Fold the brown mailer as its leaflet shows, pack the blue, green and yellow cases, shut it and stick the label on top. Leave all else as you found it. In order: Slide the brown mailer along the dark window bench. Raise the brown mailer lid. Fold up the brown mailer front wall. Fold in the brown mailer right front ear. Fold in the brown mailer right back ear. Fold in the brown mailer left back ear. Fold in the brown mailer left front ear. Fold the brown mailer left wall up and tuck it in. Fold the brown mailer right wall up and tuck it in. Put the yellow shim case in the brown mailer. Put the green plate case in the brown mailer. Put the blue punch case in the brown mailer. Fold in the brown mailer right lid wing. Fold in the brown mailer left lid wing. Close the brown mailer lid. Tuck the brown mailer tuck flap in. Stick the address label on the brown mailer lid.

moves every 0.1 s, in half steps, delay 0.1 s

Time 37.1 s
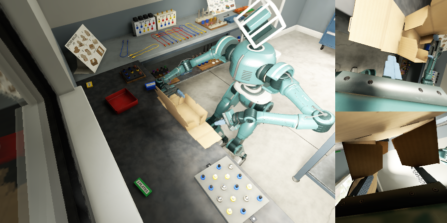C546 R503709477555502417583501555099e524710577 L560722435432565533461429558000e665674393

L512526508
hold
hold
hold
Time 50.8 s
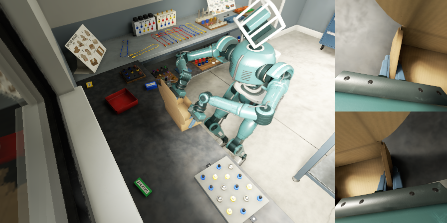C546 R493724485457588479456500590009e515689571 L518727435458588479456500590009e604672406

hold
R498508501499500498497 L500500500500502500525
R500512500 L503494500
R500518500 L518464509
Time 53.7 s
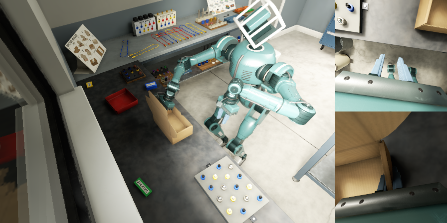C546 R474726460459588475448500585009e518686546 L560695418481598491456500590034e637659394

hold
hold
R500500500500500500525
hold
hold
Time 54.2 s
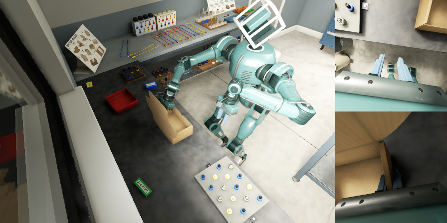C546 R474726460459588475448500585015e518686545 L559695418481598491456500590034e637659394

hold
hold
hold
hold
R513474510499500498500
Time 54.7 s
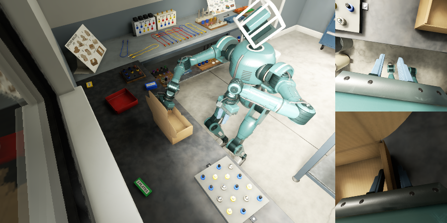C546 R474726460459588475448500585034e518686545 L559695418481598491456500590034e637659394

R532436520
R543404530
R544398534
R528408552502506499500
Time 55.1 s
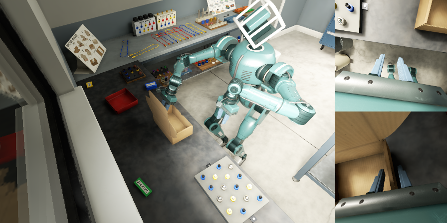C546 R479715464459588475448501585034e516681550 L559695418481598491456500590034e637659394

R504426574502512499510
R477450594500518497500
R457474602502520496520
R447490606502520496500e497504569
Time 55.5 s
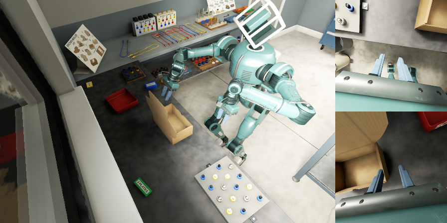C546 R481700478458588478454501589044e514675561 L560695418481598491456500590034e637659394

R446494604502520499513
R444494605502520499500
R446494604502520499513
R446494604502522499500
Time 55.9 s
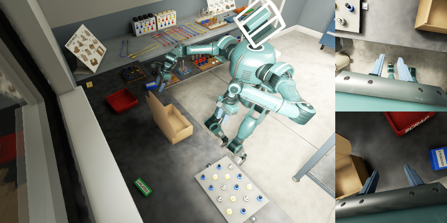C546 R470698500457589485468501595066e514675576 L559695418481598491456500590034e637659394

R446494604500522497513
R446492604500520497500
R446492604502520499513
R446492604502520499500
